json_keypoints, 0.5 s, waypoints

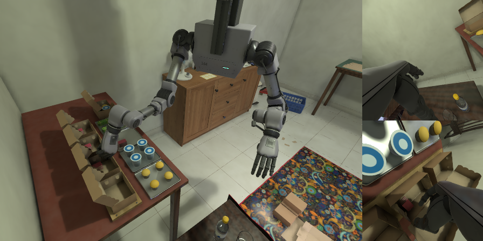R 661 -344 915, 30 -71 -64, 52 68 -51, 16, tips 15 25 124, 22 68 125, 5 43 74, -11 40 66, -27 38 59. L 420 340 956, 18 0 -98, -98 0 -18, 96, tips 15 12 123, 26 -105 124, 5 -106 125, -16 -106 122, -40 -102 103. Base. Camera 1064 248 1583, -74 -33 -59, -44 90 5
{"right": {"points": [624.9, -258.4, 991.7, 651.7, -355.8, 924.5, 670.7, -331.2, 906.1], "thumb": [14.8, 24.5, 124.5], "index": [22.4, 68.1, 125.3], "middle": [5.0, 43.2, 74.1], "ring": [-11.3, 40.0, 66.4], "little": [-27.0, 37.5, 59.2]}, "left": {"points": [398.5, 340.3, 1074.6, 362.7, 340.3, 946.2, 476.8, 340.6, 966.8], "thumb": [15.0, 12.0, 123.1], "index": [25.9, -105.4, 124.4], "middle": [5.0, -106.2, 125.3], "ring": [-16.1, -106.3, 121.7], "little": [-39.7, -102.0, 103.2]}, "base": [0.0, 0.0, 0.000]}

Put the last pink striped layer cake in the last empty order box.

{"right": {"points": [475.7, -310.8, 997.0, 510.2, -386.2, 907.4, 536.4, -351.5, 899.3], "thumb": [14.8, 18.9, 124.4], "index": [23.0, 73.7, 125.3], "middle": [5.0, 43.4, 73.4], "ring": [-11.3, 40.0, 66.6], "little": [-27.0, 37.5, 59.1]}, "left": {"points": [399.2, 340.3, 1075.1, 362.4, 340.3, 947.0, 476.7, 340.6, 966.7]}, "base": [0.1, 0.0, 0.001]}
